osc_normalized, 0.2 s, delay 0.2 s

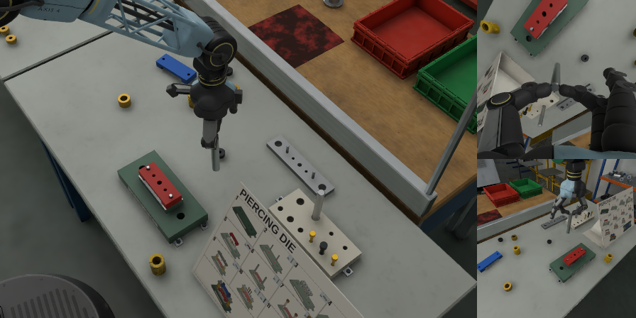R 702 -45 1090, -1 -3 -100, 56 83 -3, 11, tips 0 -21 159, 30 95 177, 0 14 161, -30 95 176. Base. Camera 389 -820 2118, 26 54 -80, 90 -43 0

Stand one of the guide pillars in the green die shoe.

[-0.217, 0.180, 0.031, 0.000, -0.001, -0.209, 1.00, 0.000, 0.000, 0.000, 0.000, 0.000, 0.000, 0.000, 0.000, 0.000, 0.000, 0.000, 0.000, 0.000, 0.000, 0.000]
